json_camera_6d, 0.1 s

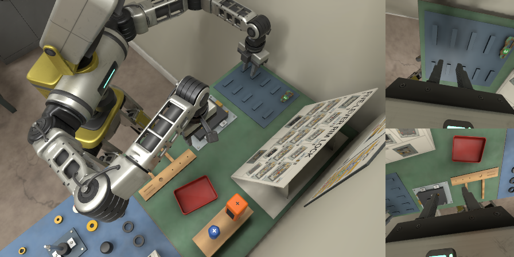R 13 17 766, 6 46 88, -74 62 -27, 57. L 222 -232 1035, 5 46 89, 62 68 -39, 32. Base. Camera 896, -6 -47 -88
{"right": {"position": [0.013, 0.017, 0.766], "rotation": [0.670, 0.636, -0.382, -0.739, 0.617, -0.270], "gripper": 0.057}, "left": {"position": [0.222, -0.232, 1.035], "rotation": [0.783, -0.570, 0.250, 0.620, 0.681, -0.388], "gripper": 0.032}, "base": [0.000, 0.000, 0.000]}

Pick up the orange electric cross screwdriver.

{"right": {"position": [0.034, 0.052, 0.718], "rotation": [0.670, 0.633, -0.388, -0.740, 0.614, -0.275], "gripper": 0.061}, "left": {"position": [0.223, -0.232, 1.035], "rotation": [0.783, -0.571, 0.249, 0.620, 0.682, -0.388], "gripper": 0.032}, "base": [0.000, 0.000, 0.000]}
